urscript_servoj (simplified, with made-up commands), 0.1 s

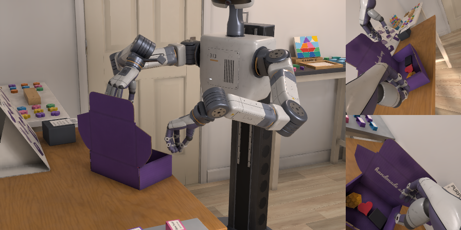R joints 86 18 -68 85 49 -90 53, 652 -28 1050, 4 -4 -100, 100 9 4, 33, tips 15 22 125, 21 70 126, 4 70 125, -13 70 121, -27 73 109. L joints 61 36 -40 71 97 -85 -57, 627 202 952, 3 -17 -98, -15 97 -17, 0, tips 14 -43 122, 21 -52 126, 4 -50 125, -13 -51 122, -27 -53 110. Torso joints 649. Base. Camera 1713 1162 1493, -71 -64 -28, -67 74 0
right: servoj([1.4965, 0.3066, -1.1855, 1.4846, 0.8611, -1.5751, 0.9269])
right: rq_move(168)
right: set_thumb([0.015, 0.022, 0.125])
right: set_index([0.021, 0.070, 0.126])
right: set_middle([0.004, 0.070, 0.125])
right: set_ring([-0.013, 0.070, 0.121])
right: set_little([-0.027, 0.073, 0.109])
left: servoj([1.0725, 0.6359, -0.6932, 1.2323, 1.6903, -1.4890, -1.0023])
left: rq_move(255)
left: set_thumb([0.014, -0.043, 0.122])
left: set_index([0.021, -0.052, 0.126])
left: set_middle([0.004, -0.050, 0.125])
left: set_ring([-0.013, -0.051, 0.122])
left: set_little([-0.027, -0.053, 0.110])
set_torso([0.649])
set_base([0.000, 0.000, 0.0000])

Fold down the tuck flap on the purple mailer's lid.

right: servoj([1.5920, 0.2607, -1.1536, 1.3871, 0.9244, -1.5961, 0.8681])
right: rq_move(186)
right: set_thumb([0.015, 0.029, 0.123])
right: set_index([0.021, 0.066, 0.125])
right: set_middle([0.004, 0.068, 0.124])
right: set_ring([-0.013, 0.069, 0.121])
right: set_little([-0.027, 0.071, 0.109])
left: servoj([1.0712, 0.6361, -0.6933, 1.2320, 1.6903, -1.4882, -1.0035])
left: set_thumb([0.014, -0.044, 0.122])
left: set_index([0.021, -0.050, 0.125])
set_base([0.000, 0.000, 0.0005])
